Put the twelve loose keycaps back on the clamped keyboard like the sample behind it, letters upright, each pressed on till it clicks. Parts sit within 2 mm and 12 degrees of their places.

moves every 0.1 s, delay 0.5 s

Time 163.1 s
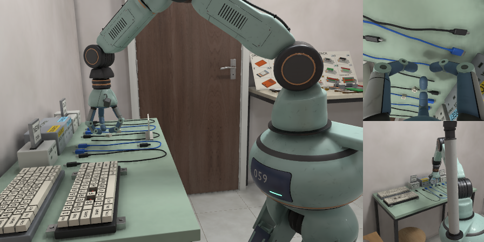C513 R437570498500600499401500513028t500478632i519511633m481511633e504460471

R498502509
hold
hold
hold
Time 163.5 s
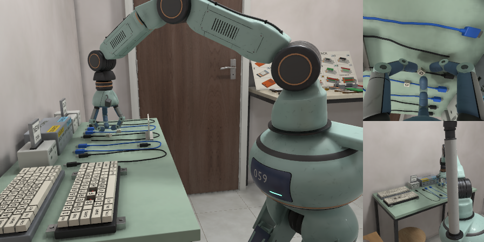C513 R433574522500600500402500518028t500478632i519511633m481511633e500473484

hold
R500505500
R500510500499501500500
R499512500
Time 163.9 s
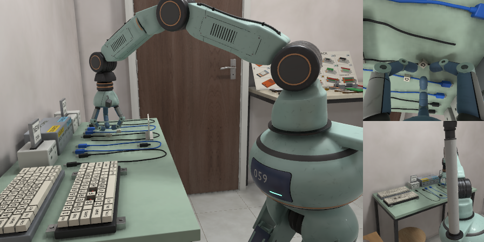C513 R432575527500600500402500519028t500478632i519511633m481511633e500476487

R499511501500500500500
R500508500
R500505500t500504500i495497500m504497500
R500503500
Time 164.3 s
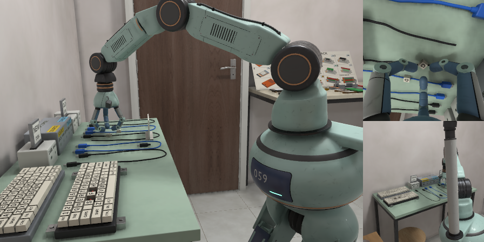C513 R432577527500600500402500519028t500478632i519511633m481511633e500476487

R500502500m504497500
Rt500504500i495497500m505498500
Ri495497500m505498500
Rt500501500i498498500m501500500
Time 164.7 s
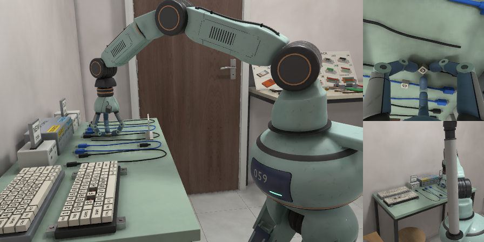C513 R432581527500600500402500520027t500479632i519511633m481511633e499479487

Rt500501498i497498497m503498497
hold
hold
R500499500
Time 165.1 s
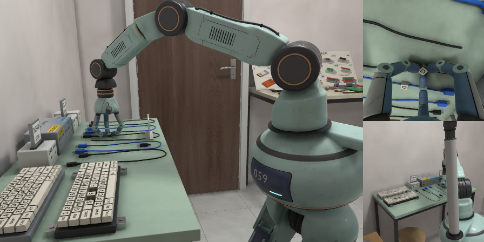C513 R432581527500600500402500520016t500483633i513508633m486508633e499480488

R500497500
R500494500
R500491500
R500490500
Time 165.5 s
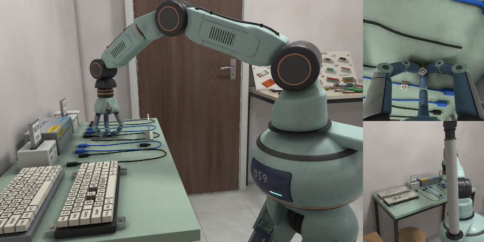C513 R432581527500600500402500520016t500483632i513507633m486508632e499480487

R500490500
R500492500
R500494500
hold
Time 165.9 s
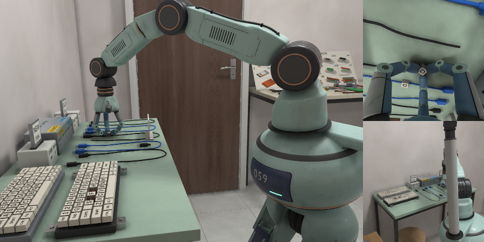C513 R432580527500600500402500520016t500483632i513507633m486508632e499479487

R500499500
hold
hold
R502498492500499500500
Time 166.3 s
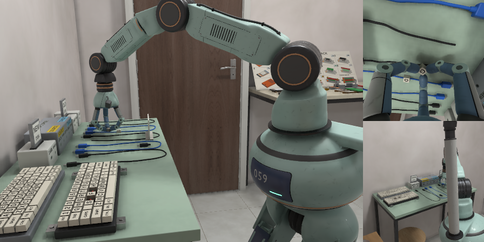C513 R432576527500600500402500520016t500483632i513507633m486508632e500477487

R504495480500498500500
R506491464500495500500m502497498
R508488450500493500500
R510488441500493500500
R511489436500492499500
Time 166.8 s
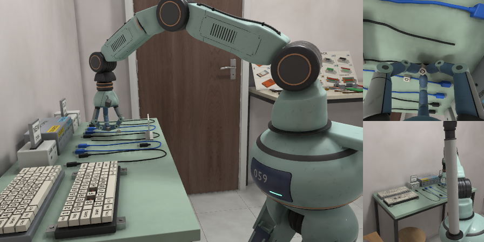C513 R432575527500600500402500520016t500483632i513507633m486508632e500476487

R511490435500491499500
R512491435500491500500
R512492434499492500500
R512494434499492499500
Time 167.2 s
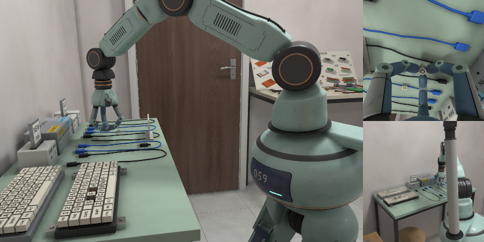C513 R435571510499600500401499512016t500482632i513507633m486507632e502467478

R511496434499492499500
R511497434499491500500
R511499435499491500500
R512501435499492500500
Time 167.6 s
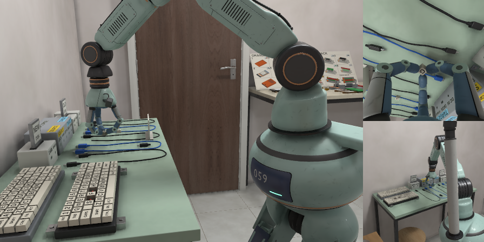C513 R439567481499600501400499499016t500482632i513507632m486507632e506455463

R512502435500492499500
R511503435500491499500
R511505434499491500500m503499499
R511507437499492500500
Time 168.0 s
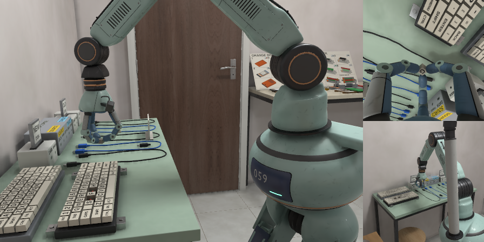C513 R443565453500600500401500486016t500482632i513507632m486507632e511449449

R510507445499493500500
R508507455499494500500
R506506468499496500500
R504505480499497500500
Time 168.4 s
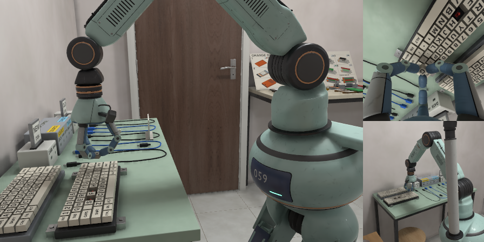C513 R448567424500600501404500474016t500482632i513507632m486507632e513448437

R501502491
R500501498
hold
hold
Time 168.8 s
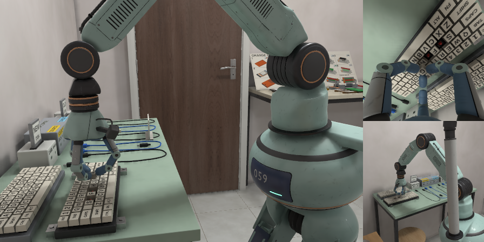C513 R451570402500600500407500464016t500482632i513507632m486507632e514451426

hold
R500503500
R501507500500499500500
R501509500
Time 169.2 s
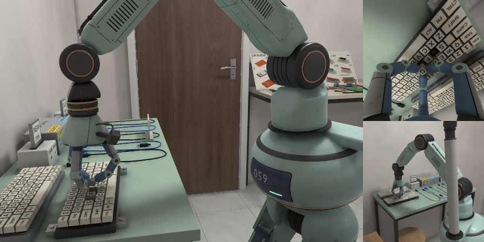C513 R452571398500600500407500463016t500482632i513507632m486507632e514452423

R500508500
R500506500
R500503500i498499499m502499499
R500502500t500501500i499500500m501500500
Rt500499500i501501500m499501500
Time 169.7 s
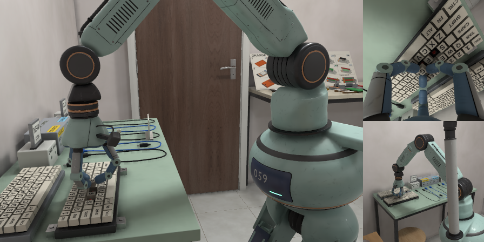C513 R452572398500600500407500462016t500482632i513507632m486507632e513453423

Rt500497500i502501500m498501500
hold
hold
hold
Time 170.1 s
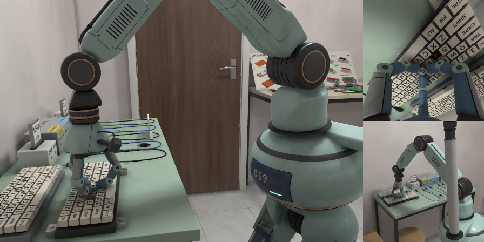C513 R452575398500600500408500462016t500482632i513507632m486507632e512454423

hold
Ri501501500m498501500
Rm498501501
hold
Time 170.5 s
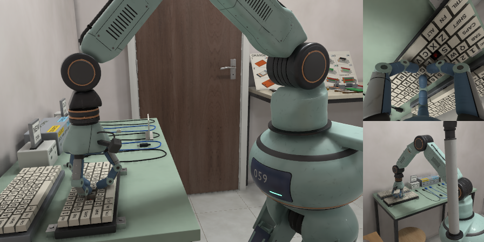C513 R452575398500600500408500462019t500481632i514508632m485508632e512454423

hold
R501497501t500505501i496498501m504499501
R502495501
Rt500505500i496497500m505498500
R501499500t500505500i495497500m505497500
Rt500505500i495497500m505497500
Rt500504500i495497500m505497500
R500501500t500505500i495497499m505497499
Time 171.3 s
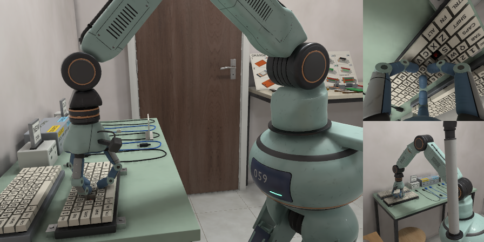C513 R452574399500600500408500462018t500482633i513508633m485508633e513454423

R500502500t500505500m505497499
R500504500t500505500
R500507500t500501499i497499498m503499498
R500510500t500506495i490495493m509495493
